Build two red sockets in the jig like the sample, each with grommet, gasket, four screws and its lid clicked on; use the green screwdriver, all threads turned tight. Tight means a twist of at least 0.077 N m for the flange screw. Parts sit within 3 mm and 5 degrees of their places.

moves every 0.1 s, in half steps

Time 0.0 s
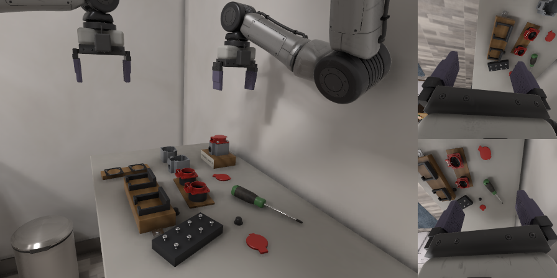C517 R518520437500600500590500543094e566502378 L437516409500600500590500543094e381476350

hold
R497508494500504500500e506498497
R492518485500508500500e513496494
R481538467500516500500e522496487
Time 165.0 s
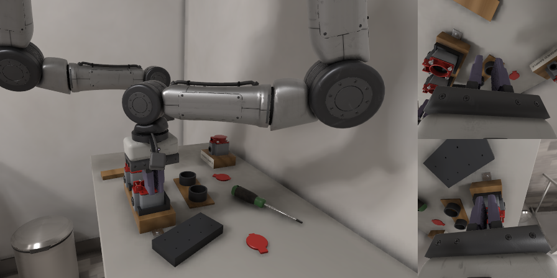C517 R473566371504600502412504453008e551509355 L462562442500600500570500571020e387508409

R464496530499458496500
R480508515500476498500
R491510505500490500500
R498508500
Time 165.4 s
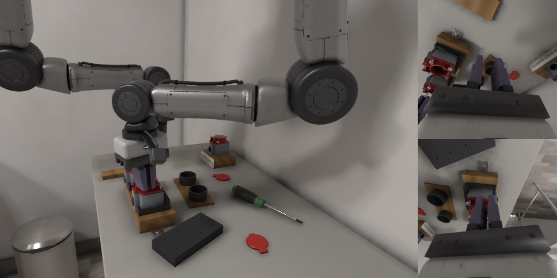C517 R468566375505600503424505435008e546510363 L462562442500600500570500571020e387508409

hold
hold
hold
R500504500
R500506500
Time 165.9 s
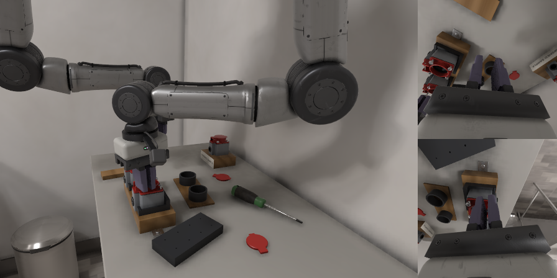C517 R468567375505600503424505435008e546510363 L462562442500600500570500571020e387508409

R500508500
R502510500
R502510500
R500506500
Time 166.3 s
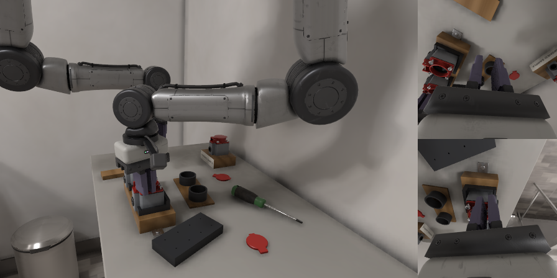C517 R468569375505600503424505435008e546510363 L462562442500600500570500571020e387508409

hold
hold
R500502500
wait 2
R500500500
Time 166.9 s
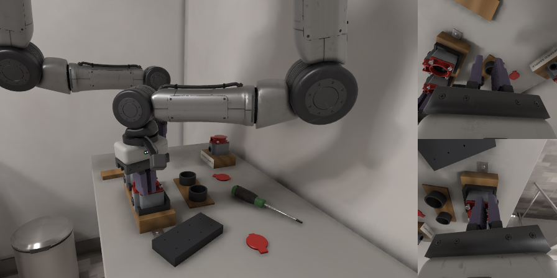C517 R468568375504600504424506436008e546510363 L462562442500600500570500571020e387508409

hold
hold
R500506498
R498502500
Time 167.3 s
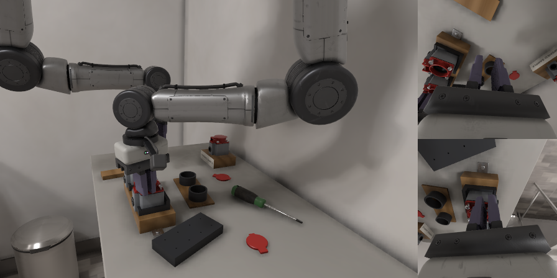C517 R468569375505600503424505435008e546510363 L462562442500600500570500571020e387508409

hold
R498500498500500500512
hold
hold
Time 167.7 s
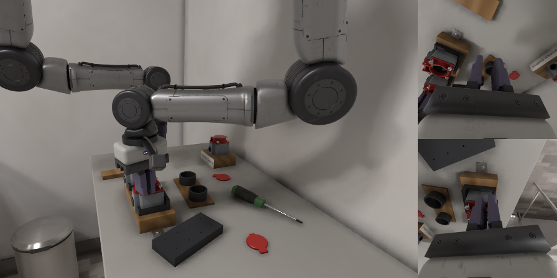C517 R468569375505600503424505435008e546510363 L462562442500600500570500571020e387508409

R500500500
hold
hold
hold
hold
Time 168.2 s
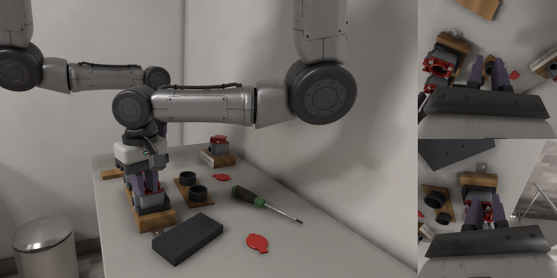C517 R468569375505600503424505435020e546510363 L462562442500600500570500571020e387508409

R502494500
R506486499500504500500
R517480504500518502500
R532478509502536502529
